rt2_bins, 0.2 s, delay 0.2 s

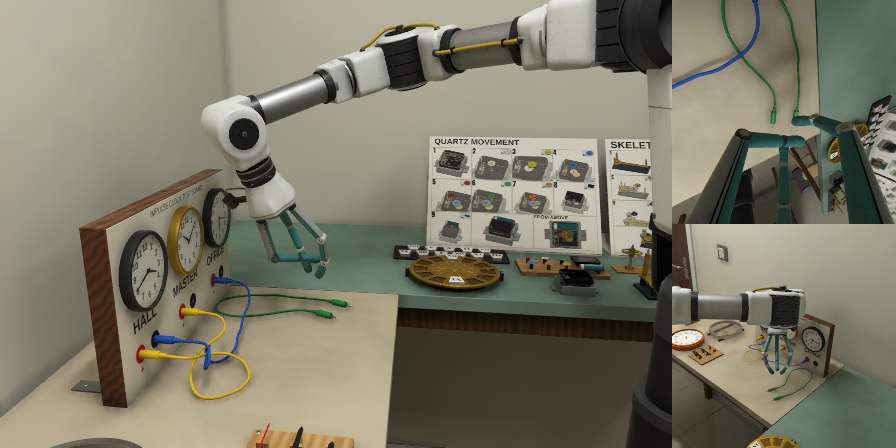R 481 -345 84, -35 -26 -90, -71 -55 44, 32, tips 0 28 181, 17 10 200, -17 9 199. Camera 405 567 433, 3 -96 -27, -100 -3 0

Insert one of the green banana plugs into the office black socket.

0 125 128 125 128 125 84 208 128 128 128 128 128 128 128 128 128
